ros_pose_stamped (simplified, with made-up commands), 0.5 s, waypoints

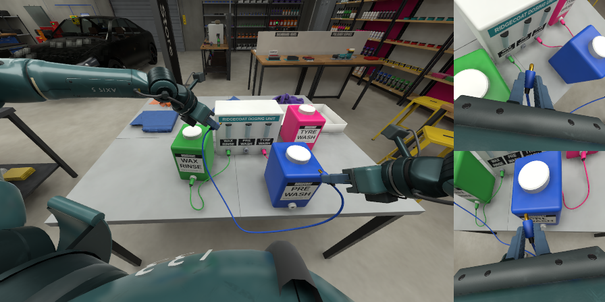R 423 -152 275, 46 45 -77, 54 -83 -15, 17. L 520 211 305, 54 -34 -77, -50 -86 3, 17. Base. Head 18 42. Camera 109 26 587, 71 23 -67, 31 -95 0
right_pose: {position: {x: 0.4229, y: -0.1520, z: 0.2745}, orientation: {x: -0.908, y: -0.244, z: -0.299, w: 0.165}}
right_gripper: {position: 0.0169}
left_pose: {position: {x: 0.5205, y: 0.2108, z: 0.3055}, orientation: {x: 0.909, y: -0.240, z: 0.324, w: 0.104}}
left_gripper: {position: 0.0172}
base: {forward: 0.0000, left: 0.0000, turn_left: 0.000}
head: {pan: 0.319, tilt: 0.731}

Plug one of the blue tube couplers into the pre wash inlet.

right_pose: {position: {x: 0.4002, y: -0.1518, z: 0.0965}, orientation: {x: -0.919, y: -0.080, z: -0.271, w: 0.273}}
right_gripper: {position: 0.0000}
left_pose: {position: {x: 0.5956, y: 0.1441, z: 0.1668}, orientation: {x: 0.937, y: 0.026, z: 0.339, w: 0.081}}
left_gripper: {position: 0.0002}
base: {forward: 0.0000, left: 0.0002, turn_left: 0.000}
